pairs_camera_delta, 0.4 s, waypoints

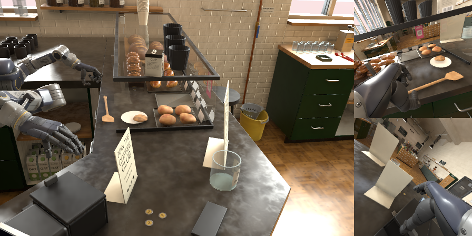R -345 101 909, 33 85 41, 93 -22 -28, 96, tips 15 -12 123, 21 106 124, 4 106 125, -13 107 122, -28 104 102. L -444 -176 1590, 27 96 11, -95 29 -15, 18, tips 17 -24 106, 17 -70 107, 7 -44 74, -10 -41 66, -21 -39 60. Camera 750, 5 -87 -49

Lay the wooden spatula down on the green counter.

R: position x=+1 y=+0 z=+0 rotation rx=+0.1 ry=-0.1 rz=+0.0 | L: position x=-11 y=-13 z=-9 rotation rx=-0.2 ry=+0.0 rz=+0.3 grip=+1 thumb thumb_x=-1 thumb_y=+0 thumb_z=+0 middle middle_x=+0 middle_y=+0 middle_z=-1 ring ring_x=+0 ring_y=+0 ring_z=+0 little little_x=+0 little_y=+0 little_z=+0
